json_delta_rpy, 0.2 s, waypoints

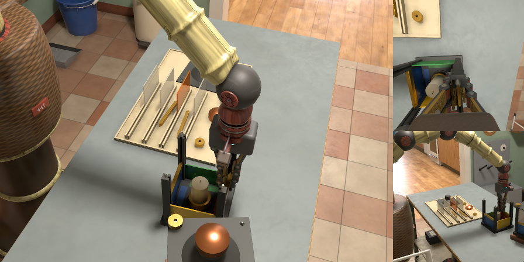R 773 1 96, 0 1 -100, 97 23 1, 9. Base. Camera 977 -569 881, -31 62 -72, 88 47 2

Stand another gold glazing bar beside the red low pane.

{"arm": {"position": {"x": -0.3, "y": 0.0, "z": -0.3}, "grip": 0.14}, "base": {"forward": 0.2, "left": 0.0, "turn_left": 0.0}}
